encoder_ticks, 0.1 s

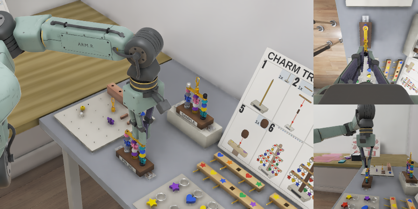R joints -45 100 78 122 -105 -95 -152, 606 -115 123, 0 0 -100, 96 -27 0, 9. Torso joints 621. Base. Camera -168 -657 935, 67 43 -61, 56 -83 2
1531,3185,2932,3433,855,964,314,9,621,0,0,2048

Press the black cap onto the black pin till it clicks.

1532,3182,2935,3437,859,967,310,0,621,0,0,2048
